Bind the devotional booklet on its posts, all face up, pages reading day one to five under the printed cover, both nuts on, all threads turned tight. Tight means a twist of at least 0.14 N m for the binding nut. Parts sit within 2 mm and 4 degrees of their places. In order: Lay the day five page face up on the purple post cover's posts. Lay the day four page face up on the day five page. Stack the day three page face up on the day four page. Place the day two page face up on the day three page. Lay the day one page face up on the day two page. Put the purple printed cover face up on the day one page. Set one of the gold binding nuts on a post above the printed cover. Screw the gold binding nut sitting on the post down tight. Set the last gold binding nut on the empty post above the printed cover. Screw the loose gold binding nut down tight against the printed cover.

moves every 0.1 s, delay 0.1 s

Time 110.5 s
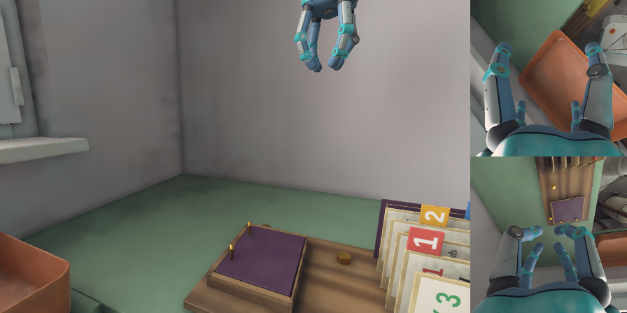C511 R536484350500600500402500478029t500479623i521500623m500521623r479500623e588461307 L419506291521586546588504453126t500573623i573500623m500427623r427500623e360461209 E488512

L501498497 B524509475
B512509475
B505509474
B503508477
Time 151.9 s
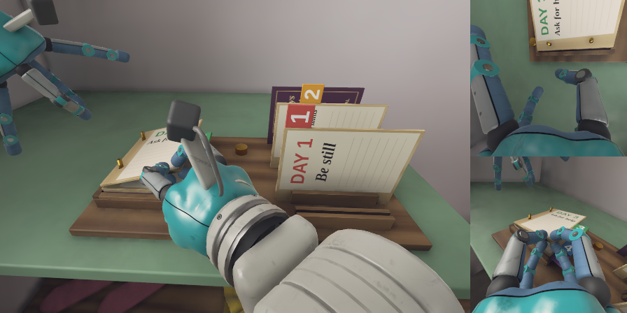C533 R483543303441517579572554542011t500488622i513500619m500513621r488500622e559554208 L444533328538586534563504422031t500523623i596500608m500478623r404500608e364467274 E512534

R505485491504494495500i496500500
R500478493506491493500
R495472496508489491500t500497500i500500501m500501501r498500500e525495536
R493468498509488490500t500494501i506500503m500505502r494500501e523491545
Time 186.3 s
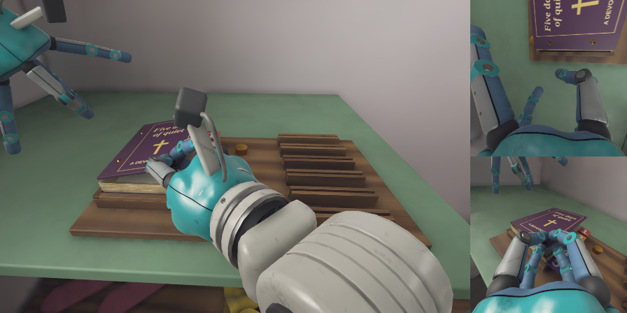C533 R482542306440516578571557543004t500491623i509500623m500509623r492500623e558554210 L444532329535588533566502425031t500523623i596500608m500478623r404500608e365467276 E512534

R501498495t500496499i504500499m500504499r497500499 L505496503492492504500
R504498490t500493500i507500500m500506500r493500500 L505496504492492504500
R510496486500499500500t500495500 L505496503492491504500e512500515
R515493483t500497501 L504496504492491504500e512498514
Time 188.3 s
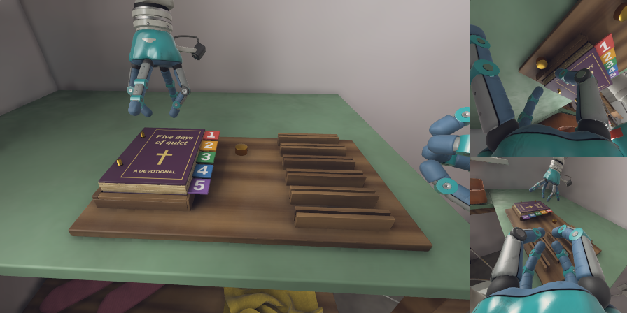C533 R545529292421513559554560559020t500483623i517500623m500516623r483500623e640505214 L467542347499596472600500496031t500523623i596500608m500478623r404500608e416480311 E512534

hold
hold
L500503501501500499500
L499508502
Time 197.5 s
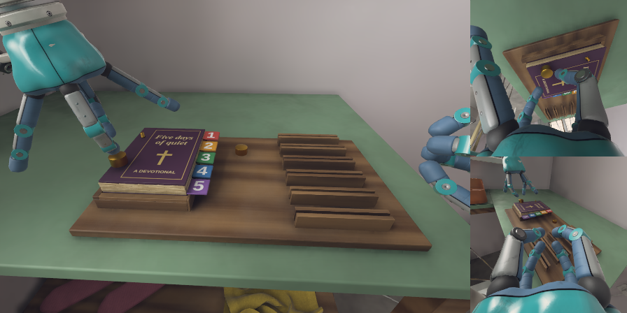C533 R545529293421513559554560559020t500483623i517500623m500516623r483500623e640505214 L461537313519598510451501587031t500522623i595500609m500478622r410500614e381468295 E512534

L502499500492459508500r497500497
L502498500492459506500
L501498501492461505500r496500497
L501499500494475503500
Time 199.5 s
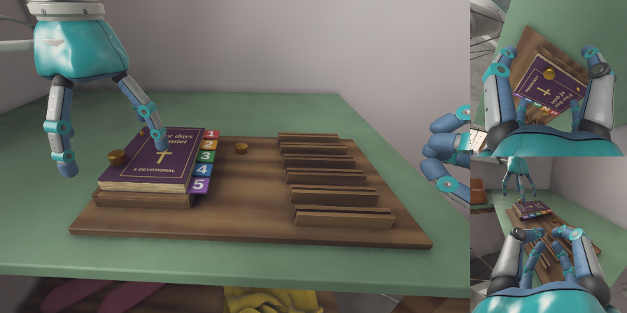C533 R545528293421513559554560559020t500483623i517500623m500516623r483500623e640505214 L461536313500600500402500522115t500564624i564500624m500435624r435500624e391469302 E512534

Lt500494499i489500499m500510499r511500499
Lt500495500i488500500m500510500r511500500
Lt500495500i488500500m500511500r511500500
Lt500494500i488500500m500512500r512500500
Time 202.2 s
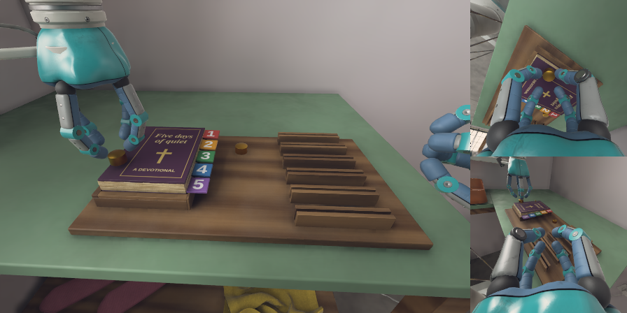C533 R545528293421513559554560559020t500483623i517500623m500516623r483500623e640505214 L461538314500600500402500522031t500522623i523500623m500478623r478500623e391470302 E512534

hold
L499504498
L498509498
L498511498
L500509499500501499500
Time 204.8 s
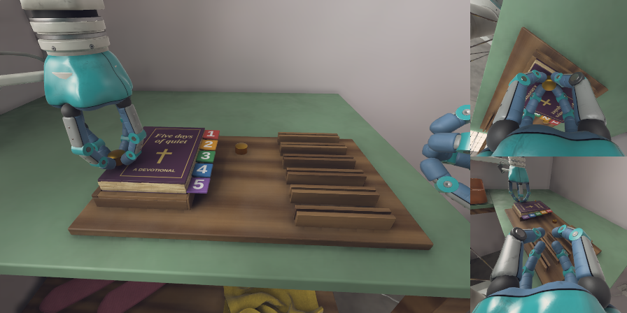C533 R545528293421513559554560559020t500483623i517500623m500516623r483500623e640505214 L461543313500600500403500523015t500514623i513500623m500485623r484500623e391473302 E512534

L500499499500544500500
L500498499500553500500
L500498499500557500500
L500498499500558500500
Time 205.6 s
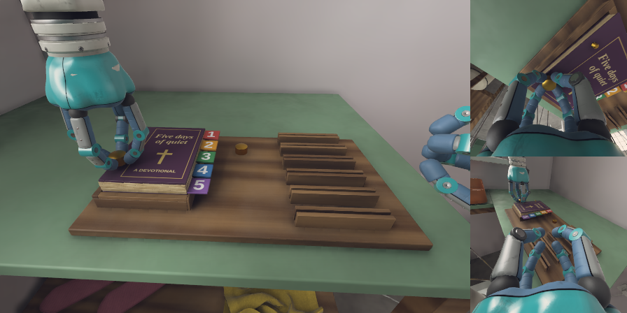C533 R545529293421513559554560559020t500483623i517500623m500516623r483500623e640505214 L461544313501600500514500599015t500514623i513500622m500486622r484500623e392471302 E512534

L500498498500558500500
L499498498500558500500e503494501
L499498498500558500500t500477485
L499498497500558500500
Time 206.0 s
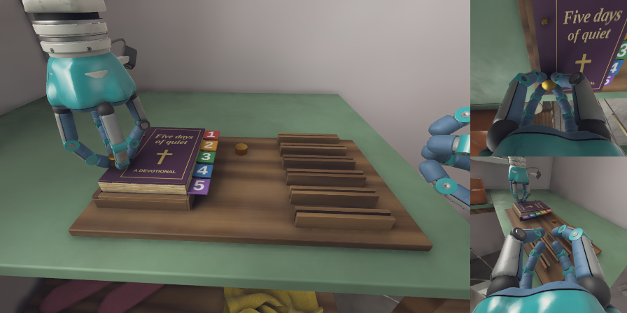C533 R545529293421513559554560559020t500483623i517500623m500516623r483500623e640505214 L461544313500600500584500554014t500514623i513500622m500486622r485500623e392469302 E512534

L499498497500559500500
L499498498500559500500
L499498498500558500500
L499498498500558500500e502494501
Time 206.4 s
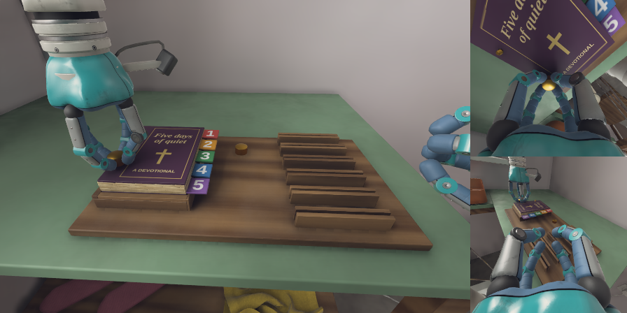C533 R545529293421513559554560559020t500483623i517500623m500516623r483500623e640505214 L461544313500600500595500470014t500514623i513500622m500486622r485500623e392469302 E512534

L499498498500558500500
L499498498500558500500
L499498498500558500500
L499498498500559500500
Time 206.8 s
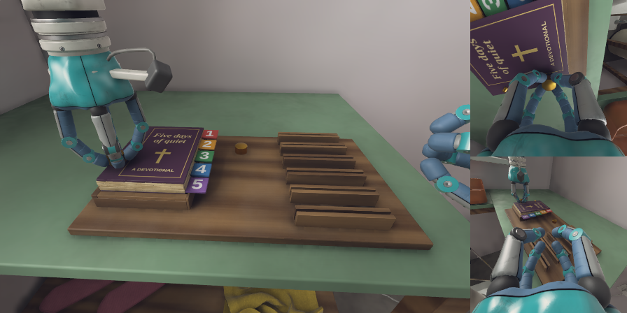C533 R545528293421513559554560559020t500483623i517500623m500516623r483500623e640505214 L461543313500600500539500408014t500514622i513500622m500486622r485500623e393467303 E512534

L499498499500559500500
L499498499500558500500e501495500
L500498499500558500500
L500498499500557500500t500482489i475500483m500525484r526500484
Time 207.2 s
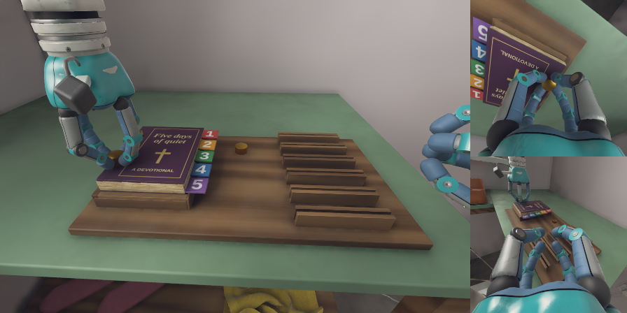C533 R545528293421513559554560559020t500483623i517500623m500516623r483500623e640505214 L461544313500600500454500411014t500514622i513500622m500486622r485500623e393466303 E512534

L500498499500548499500t500494497i491500496m500509496r510500496
L500497500500535499500t500501500i501500500m500499500r499500500
L500498500500507500500t500502500i502500500m500498500r498500500
L500498500500478500500t500503499i503500499m500497499r498500499
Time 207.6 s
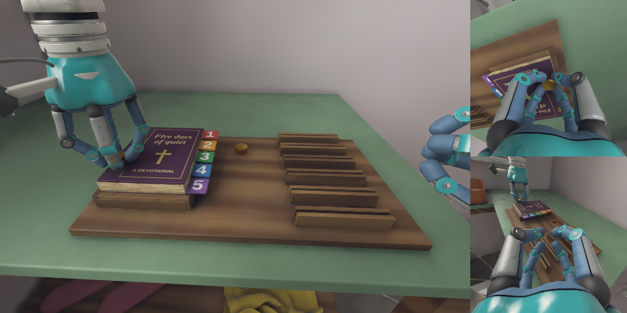C533 R545529293421513559554560559020t500483623i517500623m500516623r483500623e640505214 L461544313500600499408500462017t500515623i514500623m500484623r483500624e393466303 E512534

L500498499500457500500t500503499i503500499m500497499r497500499e501499500
L500499499500447501500t500505500i507500500m500495500r495500499
L500499499500443501500r496500500
L500499499500441500500m500497501
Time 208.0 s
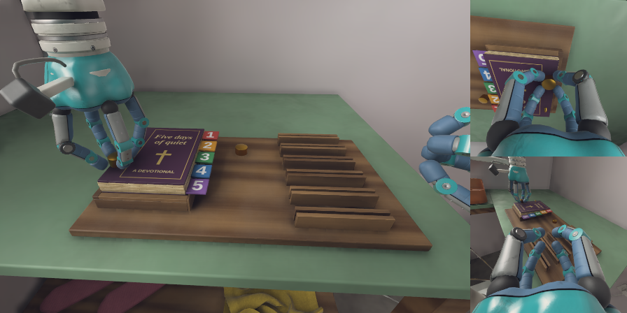C533 R545529293421513559554560559020t500483623i517500623m500516623r483500623e640505214 L461544313500600500440500420025t500519622i518500622m500481622r480500623e393466303 E512534

L499499499500441500500e499500500
L499499500500442500500
L500498500500442500500
L500498499500441500500
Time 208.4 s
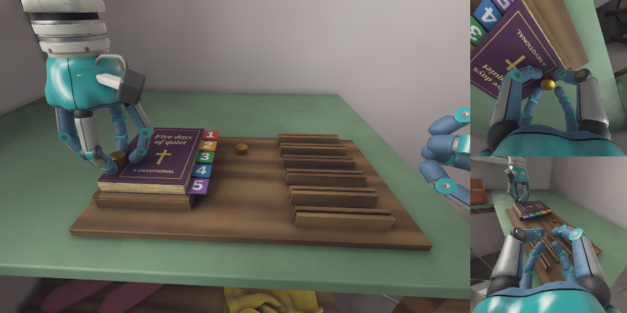C533 R545529293421513559554560559020t500483623i517500623m500516623r483500623e640505214 L461544313500600499523499403030t500522623i523500623m500478623r477500623e393467303 E512534

L500499499500441501500
L500499499500442501500e502501501
L500499500500442500500
L500498499500441500500
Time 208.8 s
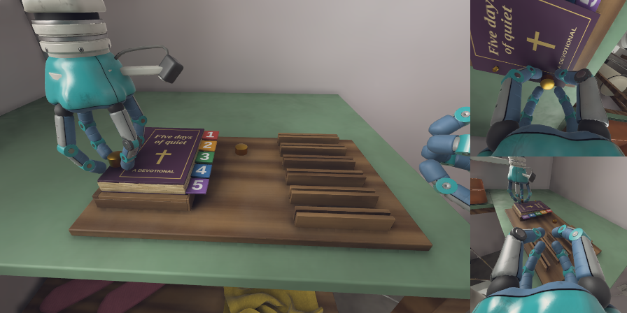C533 R545529293421513559554560559020t500483623i517500623m500516623r483500623e640505214 L461544313500600499590500455031t500522623i523500623m500478623r477500623e393468303 E512534

L500499499500441501500
L500499499500442501500
L500499500500442500500e500500500
L499499500501441500500
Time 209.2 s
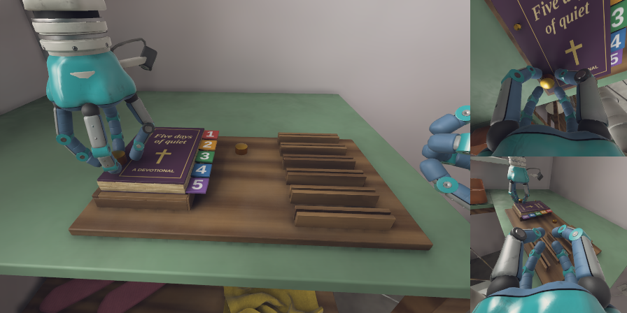C533 R545528293421513559554560559020t500483623i517500623m500516623r483500623e640505214 L461543313500600499592500540031t500522623i523500623m500478623r477500623e392470303 E512534

L500498499500441501500
L500498499500442500500
L500499499500442500500
L500499499500441501500
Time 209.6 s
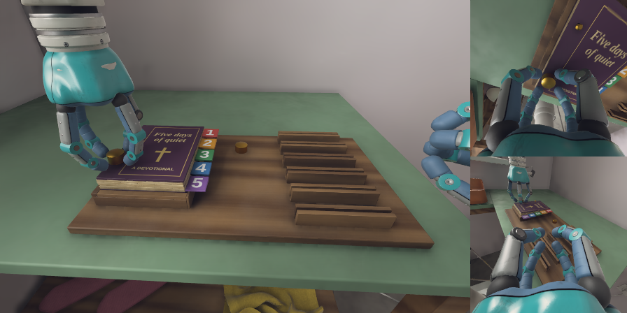C533 R545528293421513559554560559020t500483623i517500623m500516623r483500623e640505214 L461543313500600500528500596031t500522623i523500623m500478623r477500623e392470302 E512534

L500499500500441501500e500502500
L500499500500442500500
L500499499500442500500
L500500499500443500500t500496500i496500500m500504500r504500500e500503500
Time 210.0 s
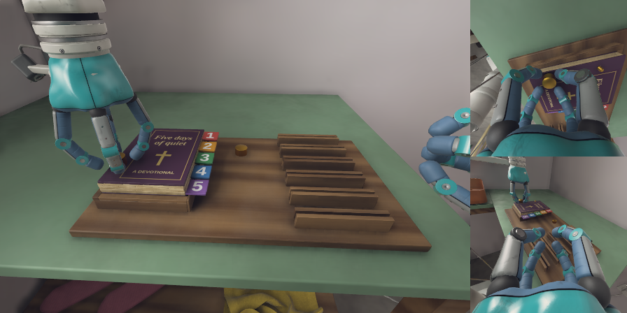C533 R545529293421513559554560559020t500483623i517500623m500516623r483500623e640505214 L461544313500600500444500583031t500522623i523500623m500478623r477500623e391473302 E512534

L500498500500451500500m500505500
L500498499500462500500t500495500i495500500m500505500r505500500
L499498499500478500500t500495500i495500500m500505500r505500500
Lt500495500i495500500m500505500r505500500
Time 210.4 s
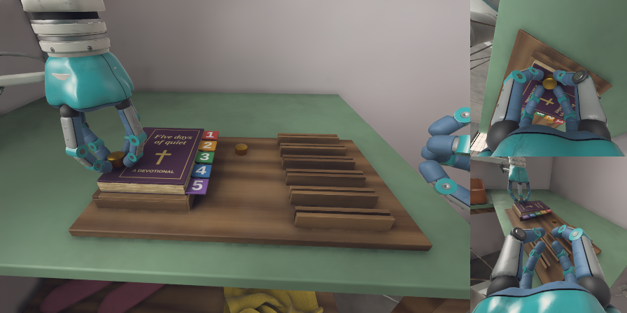C533 R545529293421513559554560559020t500483623i517500623m500516623r483500623e640505214 L461544313500600500405501531024t500519623i520500623m500481623r480500623e391473302 E512534

L500499499t500501500i495500500m500505500r499500500
Li495500500m500501500r499500500
Lt500497499i499500500m500503499r503500499
Lt500487494i486500492m500516491r517500492
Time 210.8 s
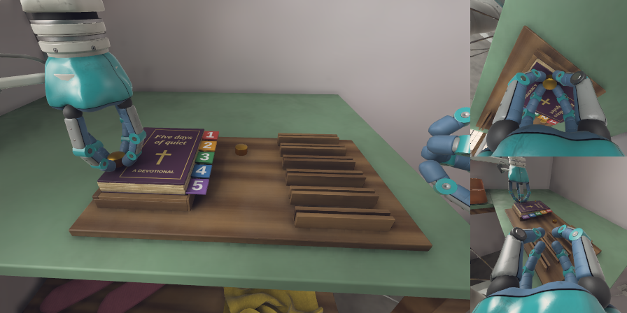C533 R545529293421513559554560559020t500483623i517500623m500516623r483500623e640505214 L461544313500600500402501518019t500517624i515500623m500485624r482500624e391473302 E512534

Lt500481490i477500485m500525484r526500485
L500499499t500482490i477500484m500525483r526500484
Lt500482490i477500485m500525484
Li477500484m500525483r526500484
Lt500481489i476500484m500526483
Lm500527482r527500483
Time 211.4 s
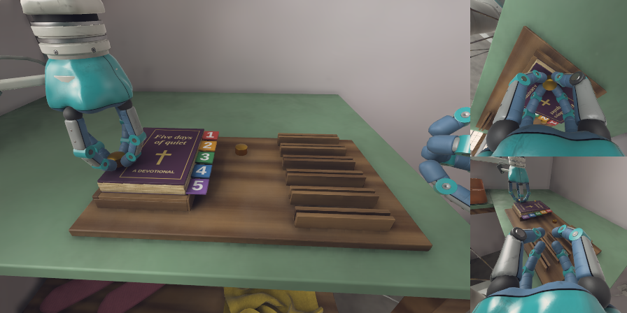C533 R545529293421513559554560559020t500483623i517500623m500516623r483500623e640505214 L461544313500600500402500519015t500515623i513500622m500486623r484500623e391474302 E512534

L499498500500508500500t500480488i475500483m500527481r528500482
L499498500500522500500i475500482m500528481
L500498499500536500500i474500482m500528480r529500481
L500498499500549500500t500479487i473500481m500529479r529500480e501494501
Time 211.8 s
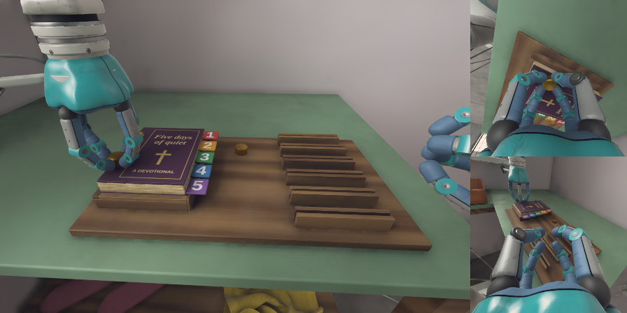C533 R545529293421513559554560559020t500483623i517500623m500516623r483500623e640505214 L461544313500600500406500533015t500515623i513500622m500486623r484500623e391474302 E512534

L500498499500556500500r530500480
L500498500500558500500t500478486i472499480m500530478r530499479
L500499500500559500500
L500498500500559499500i471499479m501531477r531499478e500496500
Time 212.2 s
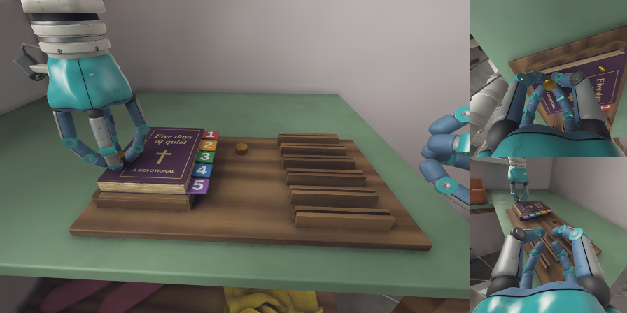C533 R545529293421513559554560559020t500483623i517500623m500516623r483500623e640505214 L461544313500600500467500594015t500515623i513500622m500486623r484500623e392472302 E512534

L500498500500558499500t500477485i471499478r532499477
L500498499500558500500i471499478m501532476r532499477
L500499499500559500500i470499478m501532476
L500499499500559500500e502495501
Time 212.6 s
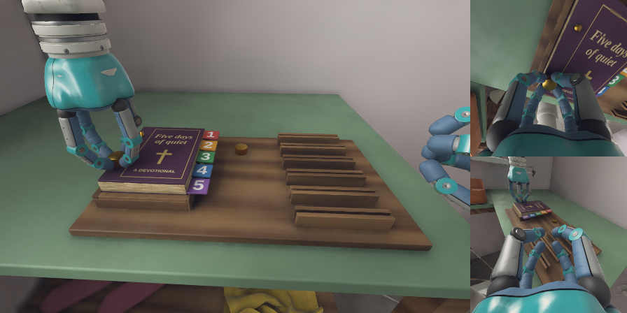C533 R545529293421513559554560559020t500483623i517500623m500516623r483500623e640505214 L461544313500600500551500586014t500515623i513500622m500487623r484500623e392471302 E512534

L500498499500559499500
L500498499500559499500
L500498498500558500500
L500498498500558500500
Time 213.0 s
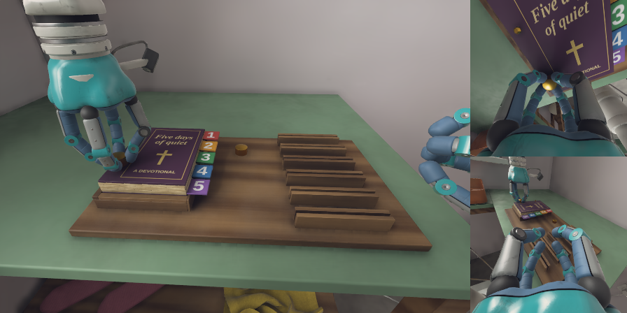C533 R545529293421513559554560559020t500483623i517500623m500516623r483500623e640505214 L461544314500600500597500526014t500515623i513500622m500487623r485500623e392470302 E512534

L499498498500559500500e500496500
L499498498500559500500
L500498498500559500500t500476484i470499477m501532476r532499476
L500498498500559500500i470499477m501532476r532499476
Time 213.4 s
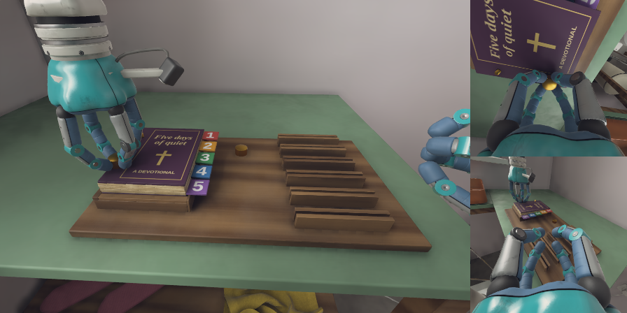C533 R545529293421513559554560559020t500483623i517500623m500516623r483500623e640505214 L461544314500600500582500443014t500515623i513500622m500487623r485500623e393469303 E512534

L499498498500559500500i470499478m501532476r532499477e501494501
L499498498500558500500i470499478m501532476r532499477
L499498498500558500500i470499478m502532476r532499477
L499498498500559500500i470499477m502532476r532499476
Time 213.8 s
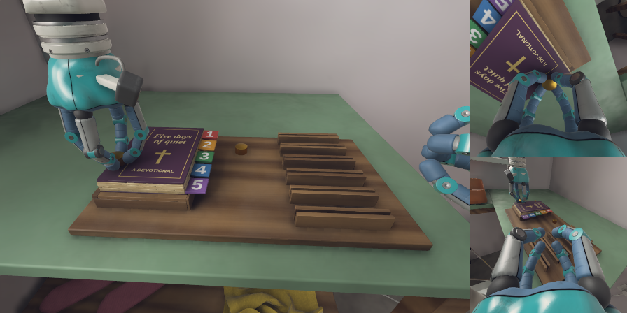C533 R545528293421513559554560559020t500483623i517500623m500516623r483500623e640505214 L461544313500600500498500400014t500515623i513500622m500487623r485500623e393467303 E512534

L499498498500559500500i470498478m502532476r532499477
L499498498500558500500i470498477m502532476r532498476
L499497498500553500500t500487493i483499490m501518490r518499490e502496500
L499497499500544500500t500501500i499500500m500501500r501500500
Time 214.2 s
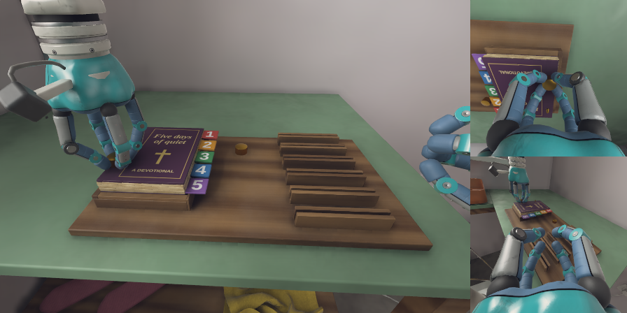C533 R545529293421513559554560559020t500483623i517500623m500516623r483500623e640505214 L461544313500600500422500437014t500515622i513500622m500486623r485500623e393467303 E512534

Lt500502500i501500500m500499500r499500500
L499498499500492500500t500502500i503500500m500498500r498500500
L499499500500467500500t500503499i503500499m500497499r497500499
L500499500500451500500t500505500i507500500m500494499r495500499
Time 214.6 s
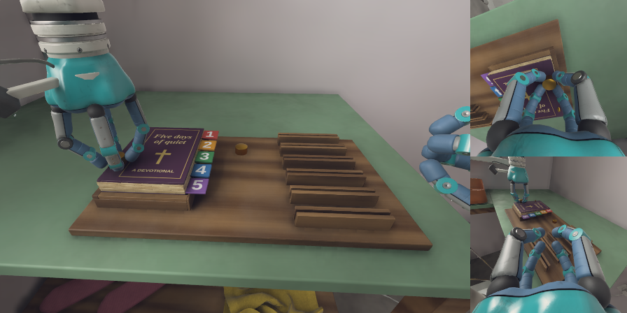C533 R545529293421513559554560559020t500483623i517500623m500516623r483500623e640505214 L461544313500600500411500455020t500517623i515500623m500484624r482500623e393466303 E512534

L500499500500443500500m500493499r496500500e501500500
L500499499500442500500m500495500
L500498499500442500500m500498500
L499499499500441500500
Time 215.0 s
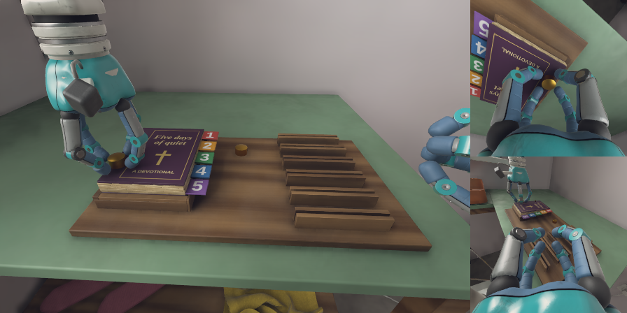C533 R545529293421513559554560559020t500483623i517500623m500516623r483500623e640505214 L461544313500600500469500405031t500522623i521500623m500478623r478500623e393467303 E512534

L500499500500441500500e499501500
L500499500500442500500
L500498499500442500500
L500498499500441500500
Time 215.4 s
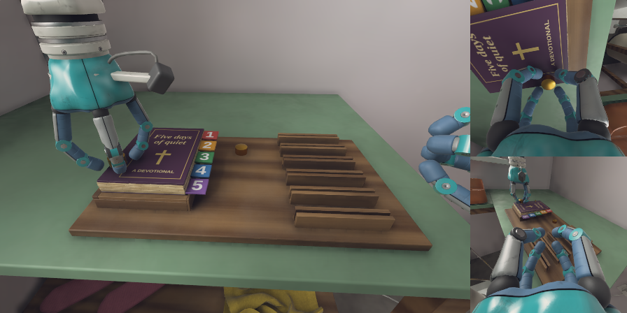C533 R545529293421513559554560559020t500483623i517500623m500516623r483500623e640505214 L461544313500600500553500415031t500522623i522500623m500477623r478500623e393468303 E512534

L500499499500441500500e499500500
L500499500500442500500
L500498500500442501500
L499499499500441501500
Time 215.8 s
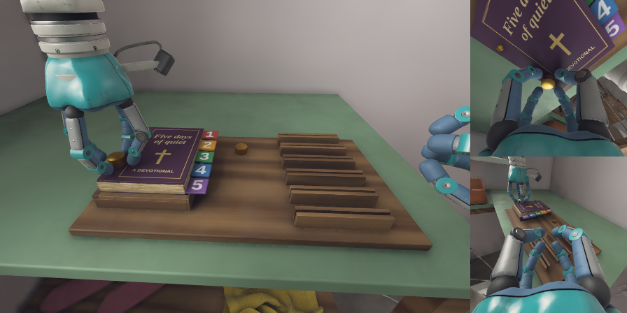C533 R545529293421513559554560559020t500483623i517500623m500516623r483500623e640505214 L461544313500600500600500498031t500522623i522500623m500477623r478500623e392468303 E512534

L500499499500441500500
L500499499500442500500e500500500
L500499500500442500500
L500498500500441500500
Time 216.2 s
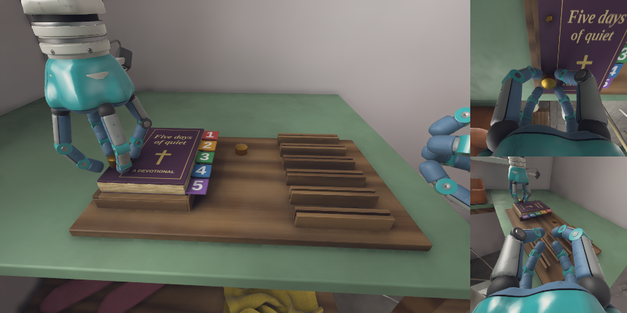C533 R545529293421513559554560559020t500483623i517500623m500516623r483500623e640505214 L461544313500600500566500575031t500522623i522500623m500477623r478500623e392470302 E512534

L500499499500441500500
L500499499500442501500
L500499499500442501500e499503500
L500498500500441500500
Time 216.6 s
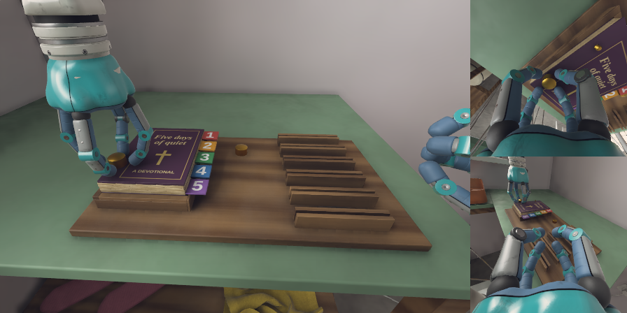C533 R545529293421513559554560559020t500483623i517500623m500516623r483500623e640505214 L461544313500600499484501599031t500522623i522500623m500477623r478500623e392472302 E512534

L500498500500441500500e500500500
L499499499500442501500
L500499499500447501500t500495500i495500500m500504500r505500500
L500499499500456500500
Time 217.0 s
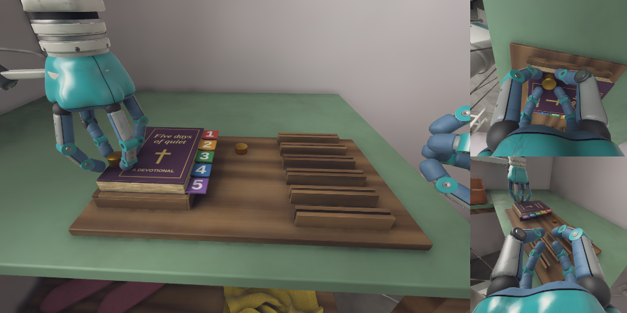C533 R545528293421513559554560559020t500483623i517500623m500516623r483500623e640505214 L461544313500600500415500552031t500522623i522500623m500477623r478500623e391472302 E512534

L500499500500470500500t500495500i495500500r505500500
L500499500500486500500t500495500i495500500m500504500r505500500
L500499499t500495500i495500500m500504500r505500500
Lt500501500i495500500r505500500
